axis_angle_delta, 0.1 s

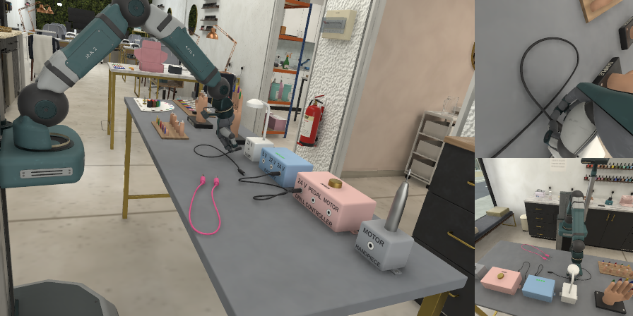R 649 -12 25, 32 -59 -74, 24 81 -54, 0, tips 16 38 106, 19 53 109, 7 45 62. Base. Camera 24 -990 396, 52 79 -32, 85 -50 14

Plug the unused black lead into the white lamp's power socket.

position: 1.2 -0.4 -0.4; rotation: 0.32 -0.61 -0.72 4.8; gripper: 0.0; thumb: 0.2 0.5 -0.2; index: 0.1 -0.6 -0.3; middle: 0.0 0.0 0.0
base: 0.0 0.0 0.0
